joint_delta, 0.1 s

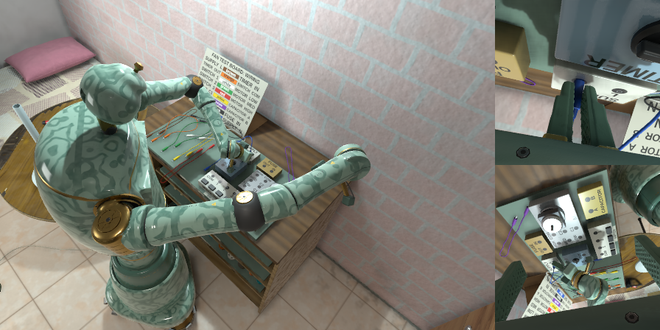R joints 113 17 -108 36 -90 124 39, 594 -182 1179, -18 34 -92, -89 -46 1, 110. L joints 82 32 -116 97 57 -95 152, 542 245 869, 59 39 -71, -57 82 -1, 9. Torso joints 369. Base. Camera 207 -653 1948, 22 60 -77, 96 -26 7

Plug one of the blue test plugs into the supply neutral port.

R500501500501500499501500 L500500500501501499500510 B500500500
